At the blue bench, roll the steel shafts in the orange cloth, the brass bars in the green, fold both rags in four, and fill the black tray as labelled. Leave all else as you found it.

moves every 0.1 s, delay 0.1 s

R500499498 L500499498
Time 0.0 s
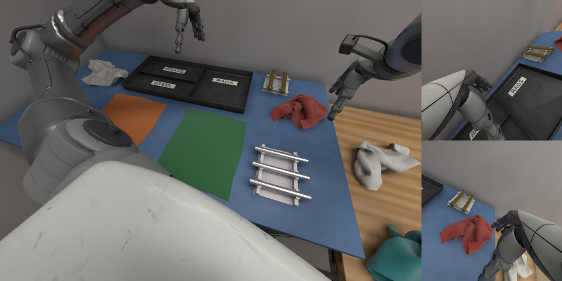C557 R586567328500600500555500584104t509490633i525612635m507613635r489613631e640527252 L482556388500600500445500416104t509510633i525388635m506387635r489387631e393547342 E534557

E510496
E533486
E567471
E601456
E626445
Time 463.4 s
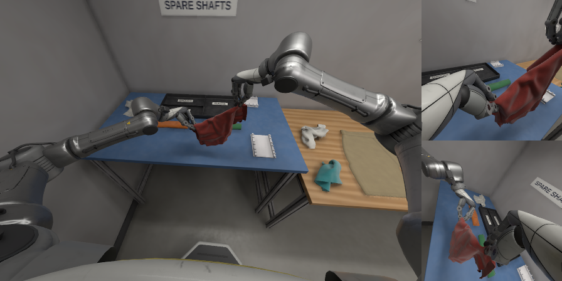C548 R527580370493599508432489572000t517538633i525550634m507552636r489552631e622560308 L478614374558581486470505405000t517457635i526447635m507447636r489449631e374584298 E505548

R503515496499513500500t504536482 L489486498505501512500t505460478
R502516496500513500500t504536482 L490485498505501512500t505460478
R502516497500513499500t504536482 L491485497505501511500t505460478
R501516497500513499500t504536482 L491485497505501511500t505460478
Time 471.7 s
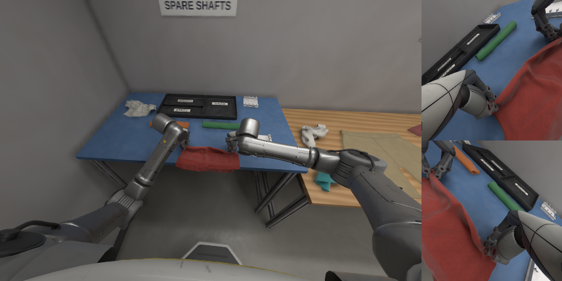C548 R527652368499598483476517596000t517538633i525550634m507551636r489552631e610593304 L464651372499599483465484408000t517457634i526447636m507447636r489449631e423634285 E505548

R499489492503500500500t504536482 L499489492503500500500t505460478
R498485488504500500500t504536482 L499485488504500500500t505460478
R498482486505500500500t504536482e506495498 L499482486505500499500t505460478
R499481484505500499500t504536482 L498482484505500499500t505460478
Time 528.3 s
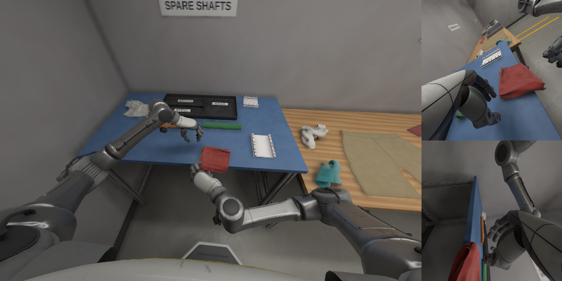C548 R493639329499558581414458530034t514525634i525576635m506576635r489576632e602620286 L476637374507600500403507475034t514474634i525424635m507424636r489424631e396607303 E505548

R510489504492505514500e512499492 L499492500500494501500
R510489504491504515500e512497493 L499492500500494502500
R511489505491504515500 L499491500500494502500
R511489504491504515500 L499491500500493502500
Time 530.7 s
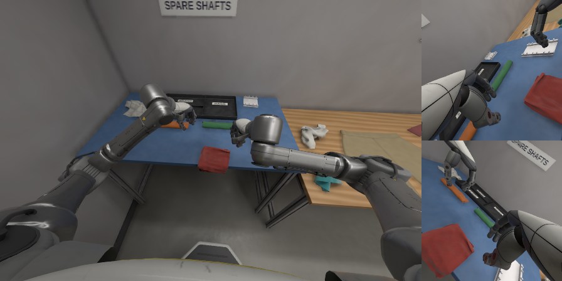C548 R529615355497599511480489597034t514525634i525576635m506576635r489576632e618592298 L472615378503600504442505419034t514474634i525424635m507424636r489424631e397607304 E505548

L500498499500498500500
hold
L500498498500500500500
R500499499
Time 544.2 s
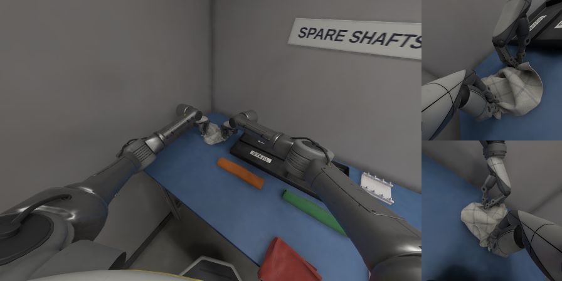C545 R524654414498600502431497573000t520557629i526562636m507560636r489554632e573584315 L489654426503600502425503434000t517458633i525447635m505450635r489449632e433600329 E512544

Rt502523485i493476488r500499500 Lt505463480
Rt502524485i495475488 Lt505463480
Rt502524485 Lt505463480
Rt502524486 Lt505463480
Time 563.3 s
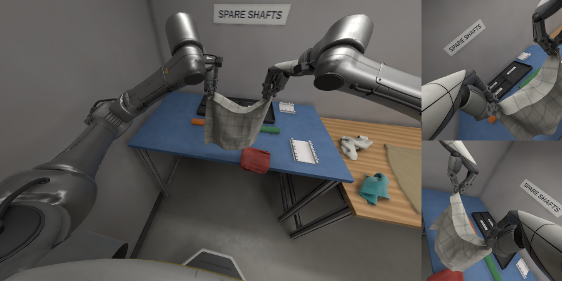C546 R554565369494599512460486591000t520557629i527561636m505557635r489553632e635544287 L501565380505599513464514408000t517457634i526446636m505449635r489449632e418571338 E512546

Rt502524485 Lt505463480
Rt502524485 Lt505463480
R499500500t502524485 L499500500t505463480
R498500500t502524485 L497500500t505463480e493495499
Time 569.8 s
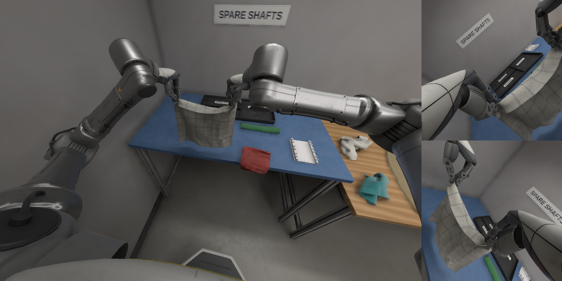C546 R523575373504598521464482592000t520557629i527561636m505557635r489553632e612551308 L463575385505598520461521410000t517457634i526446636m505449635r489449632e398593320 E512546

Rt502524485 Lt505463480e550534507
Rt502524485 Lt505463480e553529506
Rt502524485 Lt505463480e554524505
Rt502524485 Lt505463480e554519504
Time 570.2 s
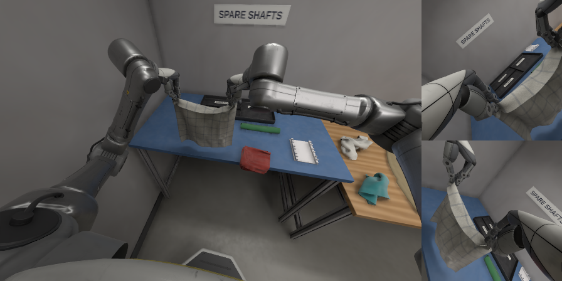C546 R523575373504598521464482592000t520557629i527561636m505557635r489553632e612551308 L463575385505598520461521410000t517457634i526446636m505449635r489449632e412603322 E512546

Rt502524485 L501500498t505463480e543513503
Rt502524485 Lt505463480e524506502
Rt502524485 Lt505463480
Rt502524485 Lt505463480
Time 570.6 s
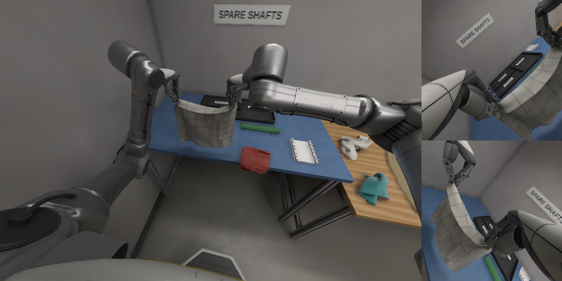C546 R523575373504598521464482592000t520557629i527561636m505557635r489553632e611551308 L463575384505598520461520410000t517457634i526446636m505449635r489449632e429609323 E512546

Rt502524485 Lt505463480
Rt502524485 Lt505463480
Rt502524485 Lt505463480
Rt502524485 Lt505463480
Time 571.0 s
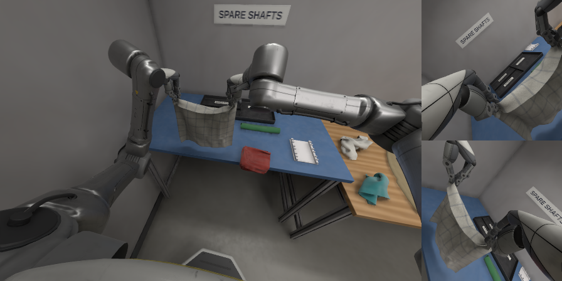C546 R523575373504598521464482592000t520557629i527561636m505557635r489553632e612551308 L463575384504598520461520410000t517457634i526446636m505449635r489449632e429609323 E512546

Rt502524485 Lt505463480
Rt502524485 Lt505463480e479494499
Rt502524485 L501498499t505463480e455485498
Rt502524485 Lt505463480e443478497
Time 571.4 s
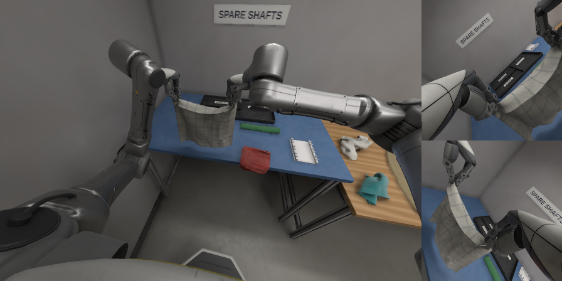C546 R523575373504598521464482592000t520557629i527561636m505557635r489553632e611551308 L463575384504598520461520410000t517457634i526446636m505449635r489449632e420606323 E512546

Rt502524485 Lt505463480e442473495
Rt502524485 Lt505463480e444468494
Rt502524485 Lt505463480e447462493
Rt502524485 Lt505463480e451458492
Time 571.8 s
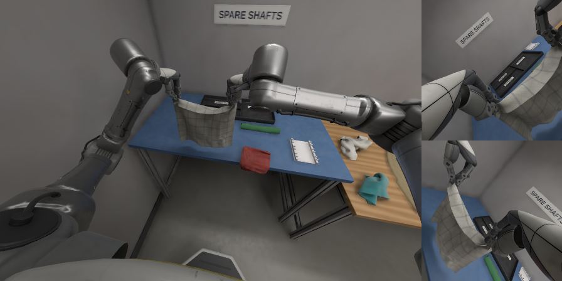C546 R523575373504598521464482592000t520557629i527561636m505557635r489553632e612551308 L464575385503598520461520410000t517457634i526446636m505449635r489449632e398593321 E512546

Rt502524485 Lt505463480e456454491
Rt502524485 Lt505463480e461451490
Rt502524485 Lt505463480e465449489
Rt502524485 Lt505463480e472449490
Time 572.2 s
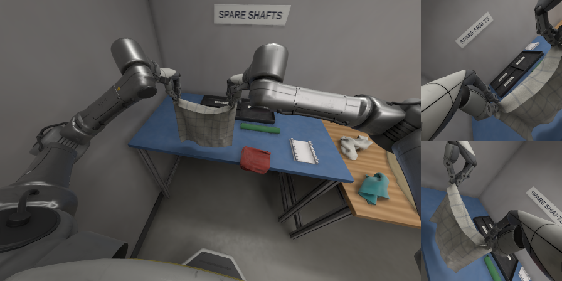C546 R523575373504598521464482592000t520557629i527561636m505557635r489553632e612551308 L464575385503598520461520410000t517457634i526446636m505449635r489449632e382573316 E512546

Rt502524485 Lt505463480e478450490
Rt502524485 Lt505463480e484450491
Rt502524485 L501498498t505463480e487453491
Rt502524485 Lt505463480e490455491
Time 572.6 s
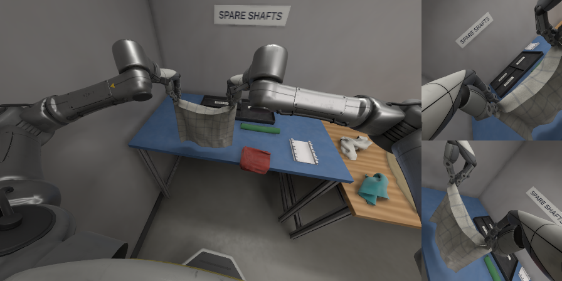C546 R523576373504598521464482592000t520557629i527561636m505557635r489553632e612552308 L464576385503598520461520410000t517457634i526446636m505449635r489449632e374553312 E512546

Rt502524485 Lt505463480e494459492
Rt502524485 Lt505463480e497462493
Rt502524485 Lt505463480e499466494
Rt502524485 Lt505463480e502467495
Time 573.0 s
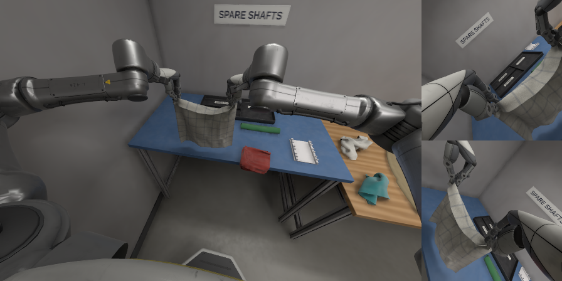C546 R523575373504598521464482592000t520557629i527561636m505557635r489553632e612551308 L464575385504598520461520410000t517457634i526446636m505449635r489449632e373536309 E512546

Rt502524485 Lt505463480e504469496
Rt502524485 Lt505463480e504471496
Rt502524485 Lt505463480e506473497
Rt502524485 Lt505463480e506474497
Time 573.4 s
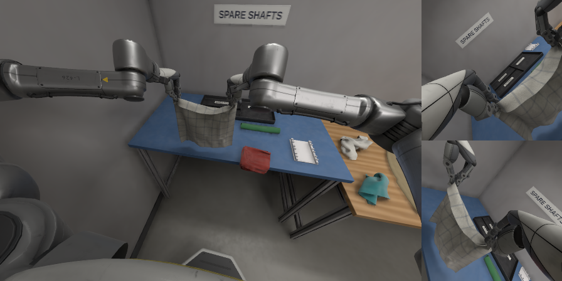C546 R523575373504598521464482592000t520557629i527561636m505557635r489553632e612551308 L464575385504598520461520410000t517457634i526446636m505449635r489449632e374524307 E512546

Rt502524485 Lt505463480e507477498
R501499496500501500500t502524485 L500499496t505463480
R500500493501502500500t502524485 L499500493501499500500t505463480
R499501488502503501500t502524485e501501499 L498501488502499499500t505463480e499502499
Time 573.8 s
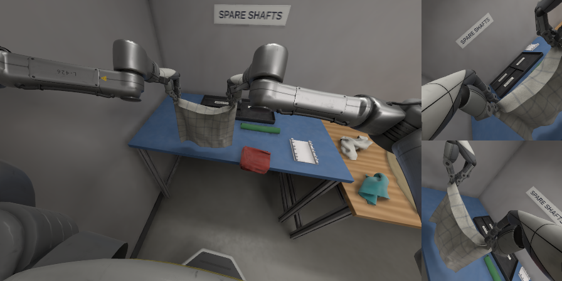C546 R523575372504598521465482592000t520557629i527561636m505557635r489553632e612551308 L463575384504598520461520410000t517457634i526446636m505449635r489449632e374518305 E512546

R499502484503504501500t502524485 L496501484503499499500t505463480e493501492
R498502479504506501500t502524485 L495502479504499499500t505463480
R498503475505507501500t502524485 L494503476504499499500t505463480
R497504474505507501500t502524485 L494504475505499499500t505463480
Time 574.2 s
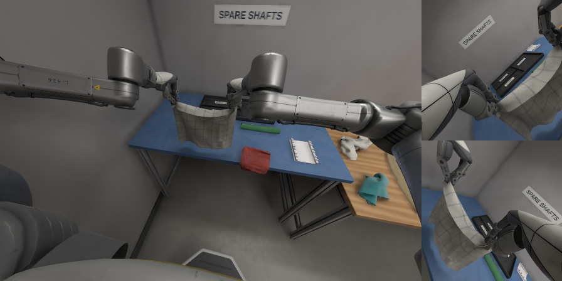C546 R522576367504597524470478593000t520557629i527561636m505557635r489553632e612552308 L462576379505597524462524411000t517457634i526446636m505449635r489449632e372518301 E512546

R497506475505506500500t502524485 L495506476504499499500t505463480
R497506480504505500500t502524485 L496507480503499499500t505463480
R498506485t502523485 L498506485502499499500t505463480e496503495
R499506488501502499500t502523485 L500505488502500499500t505463480e502487496
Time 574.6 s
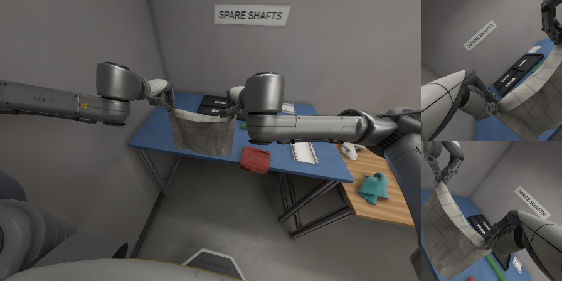C546 R521578358505595531479471593000t520558629i527561636m505557635r489553632e611556309 L460578370506595530464530412000t517457634i526446636m505449635r489449632e367521296 E512546

R499505488502501499500t502523485 L500505489502500499500t505463480e507472495
R499506486503501499500t502523486 L499505487502500500500t505463480e511465495
R498508485t502523486 L497507485502500500500t505463480e512468496
R498506488502500500500t502523486 L497507488t505463480e510479499
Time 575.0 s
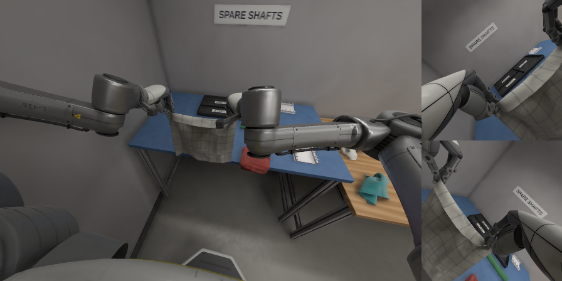C546 R520581353507594534480468593000t520558629i527561636m505557635r489553632e609559309 L459581365507594534465534413000t517457634i526446636m505449635r489449632e370510293 E512546

R499504493t502523486 L497506493501500500500t505463480e506489501
R500502496t502523485 Lt505463480
Rt502523485 Lt505463480
Rt502523486 L501499499499500500500t505463480
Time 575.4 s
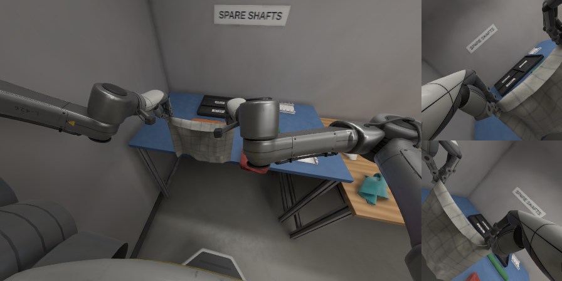C546 R520583351507593535480467592000t520558629i527561636m505557635r489553632e609561310 L458583363507593536465536413000t517457634i526446636m505449635r489449632e371507293 E512546

Rt502523486 Lt505463480
Rt502523486 Lt505463480
Rt502523486 L501499498t505463480
Rt502523485 Lt505463480
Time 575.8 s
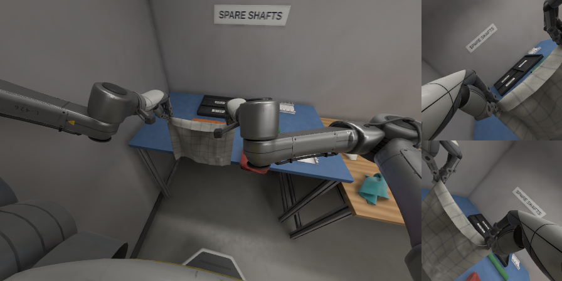C546 R520583350507593535480467592000t520558629i527561636m505557635r489553632e609561310 L458583363507593535465535413000t517457634i526446636m505449635r489449632e371507292 E512546

Rt502523485 Lt505463480
Rt502523486 Lt505463480
Rt502523486 Lt505463480
Rt502523486 Lt505463480
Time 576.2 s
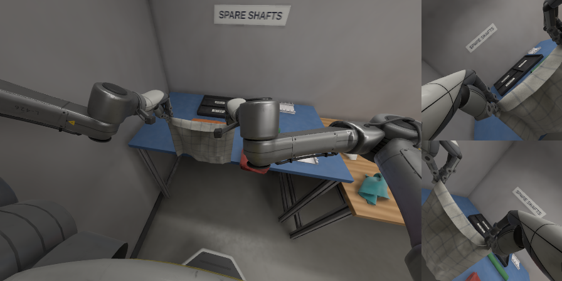C546 R520583350507593535480467592000t520558629i527561636m505557635r489553632e609561310 L458583363507593535465535413000t517457634i526446636m505449635r489449632e371507292 E512546

Rt502523486 Lt505463480
Rt502523485 Lt505463480
Rt502523485 Lt505463480
Rt502523486 Lt505463480
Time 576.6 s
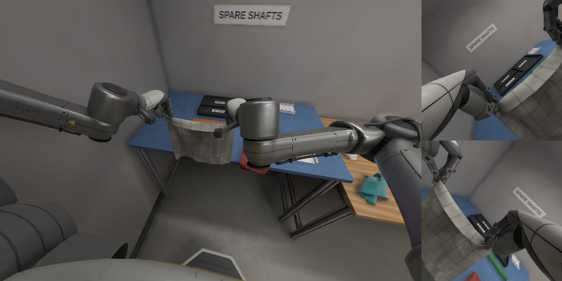C546 R520583350507593535480467592000t520558629i527561636m505557635r489553632e609561310 L458583363507593535465535413000t517457634i526446636m505449635r489449632e371507292 E512546

Rt502523486 Lt505463480
Rt502523486 Lt505463480
Rt502523486 Lt505463480
Rt502523485 Lt505463480
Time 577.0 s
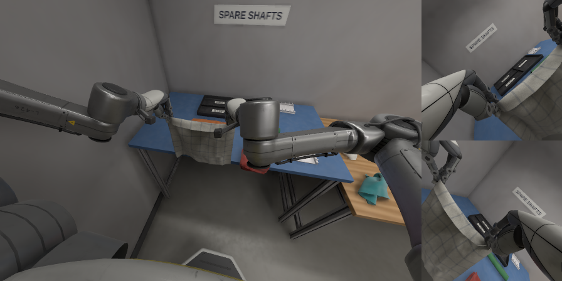C546 R520583350507593535480467592000t520558629i527561636m505557635r489553632e609561310 L458583363507593535465535413000t517457634i526446636m505449635r489449632e371507292 E512546

Rt502523485 Lt505463480
Rt502523486 Lt505463480
Rt502523486 Lt505463480
Rt502523486 Lt505463480
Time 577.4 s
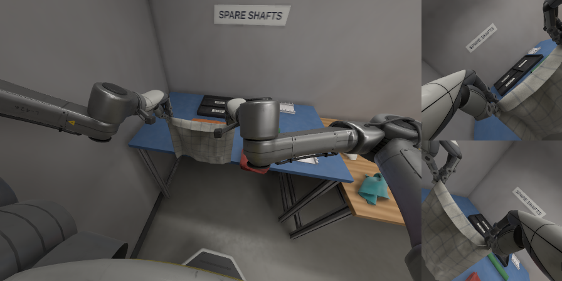C546 R520583350507593535480467592000t520558629i527561636m505557635r489553632e609561310 L458583363507593535465535413000t517457634i526446636m505449635r489449632e371507292 E512546

Rt502523486 Lt505463480
Rt502523485 Lt505463480
Rt502523485 Lt505463480
Rt502523486 Lt505463480
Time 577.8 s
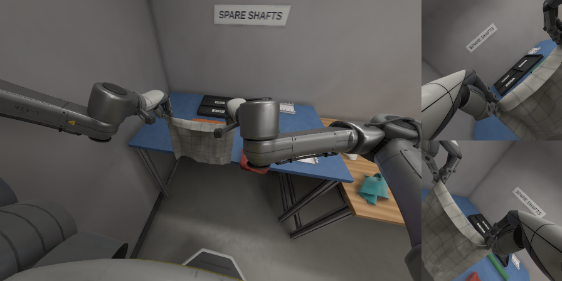C546 R520583350507593535480467592000t520558629i527561636m505557635r489553632e609561310 L458583363507593535465535413000t517457634i526446636m505449635r489449632e371507292 E512546

Rt502523486 Lt505463480
Rt502523486 Lt505463480
Rt502523486 Lt505463480
Rt502523485 Lt505463480
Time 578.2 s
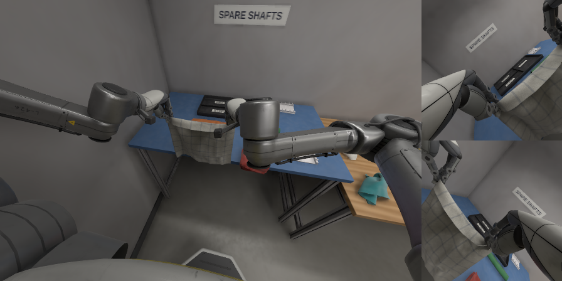C546 R520583350507593535480467592000t520558629i527561636m505557635r489553632e609561310 L458583363507593535465535413000t517457634i526446636m505449635r489449632e371507292 E512546

Rt502523485 Lt505463480
Rt502523486 Lt505463480
Rt502523486 Lt505463480
Rt502523486 Lt505463480
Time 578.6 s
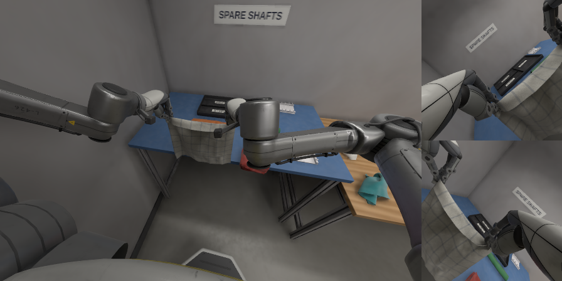C546 R520583350507593535480467592000t520558629i527561636m505557635r489553632e609561310 L458583363507593535465535413000t517457634i526446636m505449635r489449632e371507292 E512546

Rt502523486 Lt505463480
Rt502523485 Lt505463480
R500499499t502523485 L500498498t505463480 B499498501
R498499500t502523486 L498498500t505463480 B499496502
R496499501t502523486 L497498501t505463480 B498492503
R496499502500501500500t502523486e494496504 L496498503501501500500t505463480 B498490504
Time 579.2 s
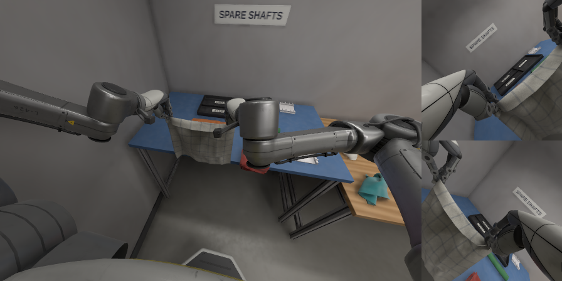C546 R519583351507593535480467592000t520558629i527561636m505557635r489553632e609561310 L458583363507593535465535413000t517457634i526446636m505449635r489449632e371507292 E512546

R495499503t502523486 L495499505t505463480 B497487505
R494499503501501500500t502523485 L494499506500501501500t505463480 B498486506
R492499503500501500500t502523485 L494499506500501500500t505463480 B497485506
R493499503500502500500t502523486 L494498506500502500500t505463480 B497486506
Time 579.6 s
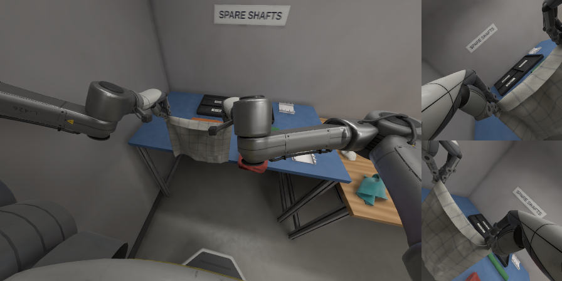C546 R516583353508593535481467592000t520558629i527561636m505557635r489553632e605560312 L455583366507593535464535414000t517457634i526446636m505449635r489449632e370509290 E512546

R493499503t502523486 L493499506t505463480 B497487506
R495499502t502523486 L495498504t505463480 B498489505
R496499502t502523486 L496499503t505463480 B498491504
Rt502523485 Lt505463480 B499495502
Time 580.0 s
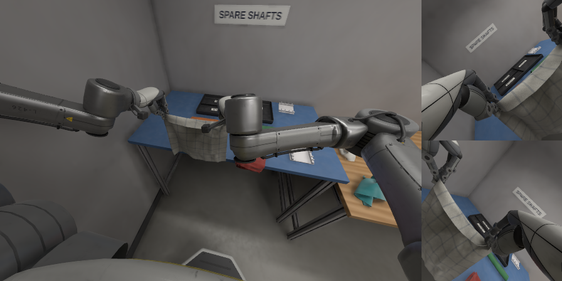C546 R513583355508593535483467593000t520558629i527561636m505557635r489553632e602560314 L452583369508593535462535414000t517457634i526446636m505449635r489449632e368510288 E512546

Rt502523485 L500499500t505463480
R500499499t502523486 L500499499t505463480
Rt502523486 Lt505463480
Rt502523486 Lt505463480
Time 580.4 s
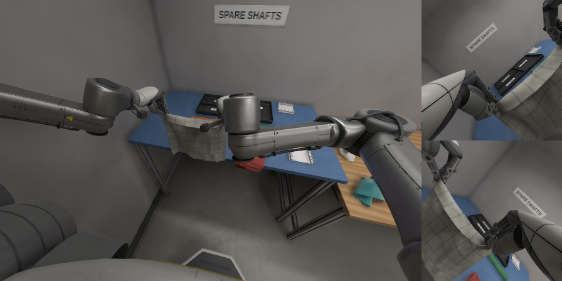C546 R513583355508593535483467593000t520558629i527561636m505557635r489553632e601560314 L452583369508593535462535414000t517457634i526446636m505449635r489449632e368510288 E512546

Rt502523486 Lt505463480
Rt502523485 Lt505463480
Rt502523485 Lt505463480
Rt502523486 Lt505463480
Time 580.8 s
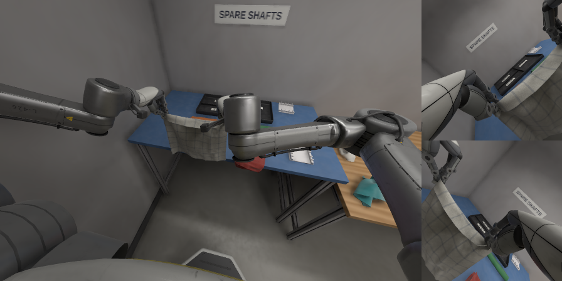C546 R513583355508593535483467593000t520558629i527561636m505557635r489553632e601560314 L452583369508593535462535414000t517457634i526446636m505449635r489449632e368510289 E512546

Rt502523486 Lt505463480
Rt502523486 Lt505463480
Rt502523486 Lt505463480
Rt502523485 Lt505463480
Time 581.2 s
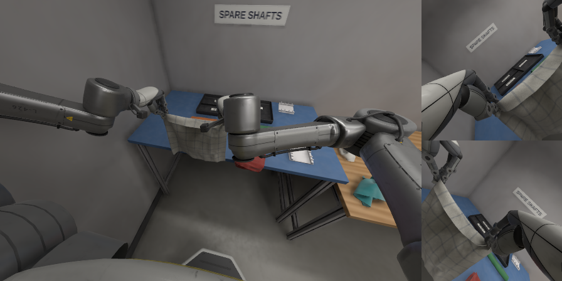C546 R513583355508593535483467593000t520558629i527561636m505557635r489553632e601560314 L452583369508593535462535414000t517457634i526446636m505449635r489449632e368510288 E512546

Rt502523485 Lt505463480
Rt502523486 Lt505463480
Rt502523486 Lt505463480
Rt502523486 Lt505463480
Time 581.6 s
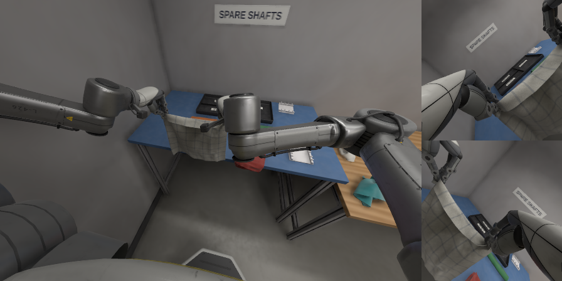C546 R513583355508593535483467593000t520558629i527561636m505557635r489553632e601560314 L452583369508593535462535414000t517457634i526446636m505449635r489449632e368510288 E512546

Rt502523486 Lt505463480
R501501499t502523485 L501501499t505463480
R501504499t502523485 L501504499t505463480
R502509499499500500500t502523486 L501508499499500500500t505463480e501505507
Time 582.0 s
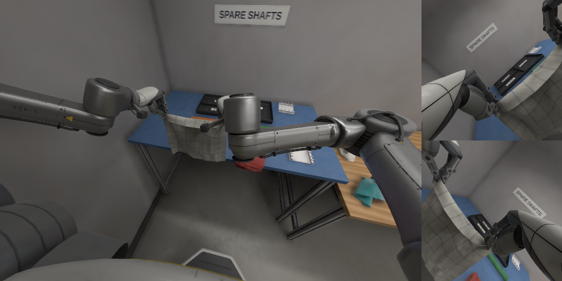C546 R513584355508593535483467593000t520558629i527561636m505557635r489553632e601560314 L452584369508593535462535414000t517457634i526446636m505449635r489449632e368510289 E512546

R502512500498500501500t502523486 L501512500498500500500t505463480e501508509
R502516501t502523486 L501516501498500501500t505463480e502509511
R502519502498500501500t502523486 L502518502498501501500t505463480e503510513
R502519503498500501500t502523485 L502517504t505463480e505510514
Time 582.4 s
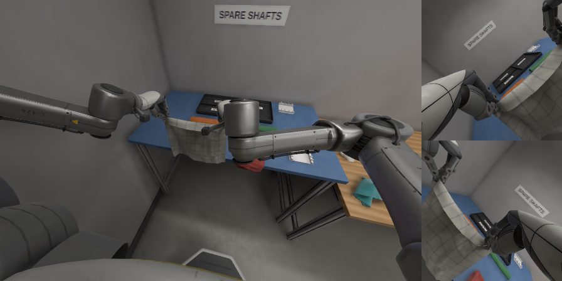C546 R513589356508594533483469593000t520558629i527561636m505557635r489553632e602564313 L452590370507594532462533413000t517457634i526446636m505449635r489449632e369514293 E512546

R503516506498501501500t502523485 L503515506498500500500t505463480e504510514
R504512509498500501500t502523486 L504512509498500500500t505463480e505510515
R505508512498500501500t502523486 L504508512498500501500t505463480e506508515
R506504515498500501500t502523486 L505503516498500501500t505463480e508506515
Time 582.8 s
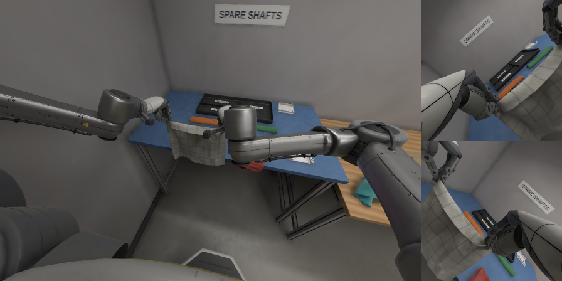C546 R514596359507595529484472595000t520558629i527561636m505557635r489553632e603567311 L453596373507595529461530413000t517457634i526446636m505449635r489449632e370517298 E512546

R506502518498500501500t502523486 L506501518498500501500t505463480e509504515
R506499519498500501500t502523485 L507499519498500500500t505463480e511502516
R506499519498500501500t502523485 L506499519498500500500t505463480e510502515
R506500519t502523486 L506499519t505463480e510504515
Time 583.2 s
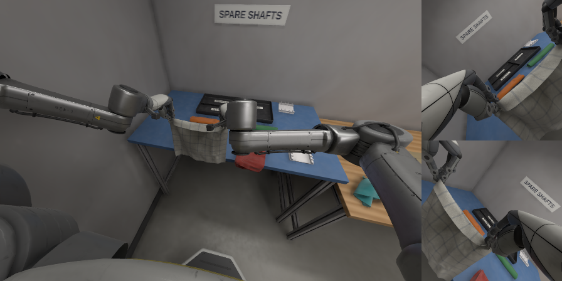C546 R516597366506596526484475595000t520558629i527561636m505557635r489553632e604566311 L455597380506596526461527412000t517457634i526446636m505449635r489449632e373518302 E512546

R506501519499500500500t502523486 L506500519499500501500t505463480e511503516
R507501519498500500500t502523486 L506501519499500501500t505463480e514500517
R507502518498500501500t502523486 L506502518499500501500t505463480e514499516
R506504518t502523485 L506503518499500500500t505463480
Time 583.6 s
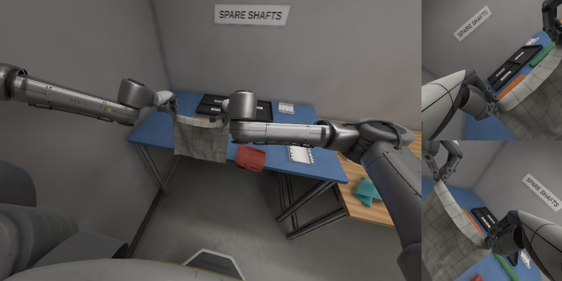C546 R518598374506597523484478596000t520558629i527561636m505557635r489553632e604565311 L456598389506597524461524411000t517457634i526446636m505449635r489449632e377519308 E512546

R506504518499500501500t502523485 L506504518499500500500t505463480
R506505518t502523486 L505505518499500501500t505463480
R506506518499500501500t502523486 L505506517499500501500t505463480
R505508517t502523486 L505507517t505463480
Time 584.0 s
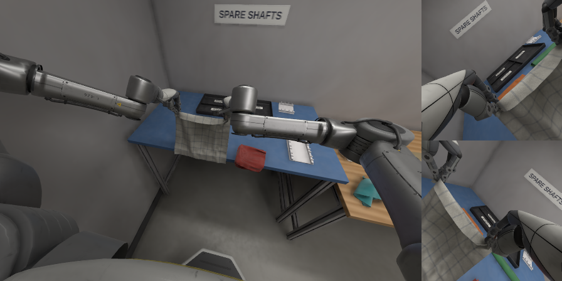C546 R520601383505598521484480597000t520558629i527561636m505557635r489553632e603566311 L458601398505598521460521411000t517457634i526446636m505449635r489449632e383519315 E512546

R505509516499500501500t502523486 L505508516499499500500t505463480
R505510514t502523485 L506509515t505463480
R505511514499500500500t502523485e495502502 L505511514499500500500t505463480
R505513513t502523486e494504502 L505513513499500501500t505463480
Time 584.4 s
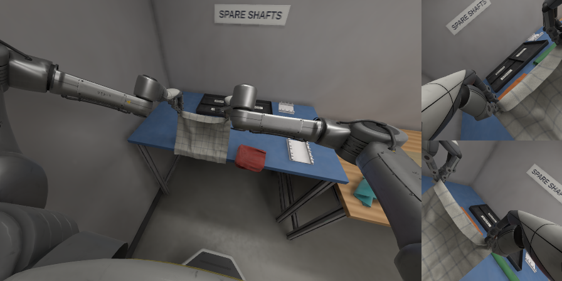C546 R521605390504598519484482597000t520558629i527561636m505557635r489553632e602567312 L460605404505598519461520410000t517457634i526446636m505449635r489449632e388521320 E512546

R504513513499500501500t502523486e494504502 L504513513499500501500t505463480
R504514512499500501500t502523486 L504513512t505463480
R504514510499500501500t502523486 L504514511499500500500t505463480
R504515508t502523485 L503515509499500500500t505463480
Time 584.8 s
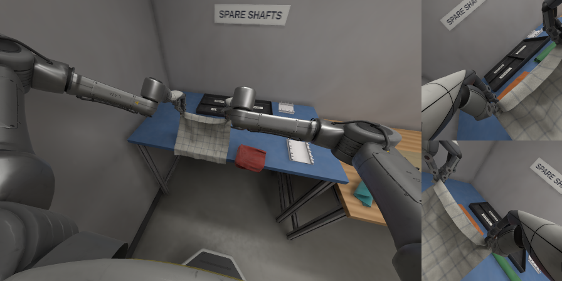C546 R523610395504598517484484597000t520558629i527561636m505557635r489553632e600568312 L461610410504598518461518410000t517457634i526446636m505449635r489449632e391524323 E512546

R503516507499500501500t502523485 L503515507499500501500t505463480
R503515506t502523485 L502515506499500501500t505463480
R502514505499500500500t502523486 L503513505499500500500t505463480
R503512504499500500500t502523486 L502512504499500500500t505463480e512507509
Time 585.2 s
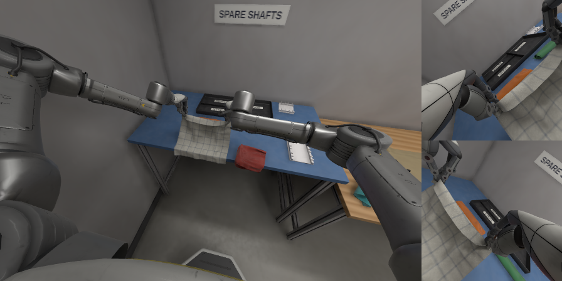C546 R524618399503599515484486598000t520558629i527561636m505557635r489553632e598572312 L462618414503599515460515409000t517457634i526446636m505449635r489449632e395529328 E512546

R502509502t502523486 L502509502t505463480e511505508
R502506501t502523485 L501505501t505463480e508504506
R501503500t502523485 L501503499t505463480e505505504
Rt502523485 Lt505463480e504504503
